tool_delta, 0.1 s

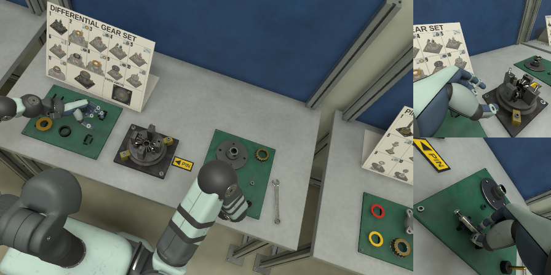R 208 1151 335, 0 100 1, 31 0 95, 0, tips 13 30 104, 14 47 105, 5 37 53, -8 35 48. L -236 995 520, 66 67 -35, -47 0 -88, 22, tips 12 -15 104, 13 -63 105, 5 -37 62, -8 -34 56. Base. Camera 2039, 12 89 43, 99 -13 0

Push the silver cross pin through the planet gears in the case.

R501500499500500500500t501512496i502488495m500501499r500501499 L500500500t500500500i500499500m500500500r500500501 B500500500
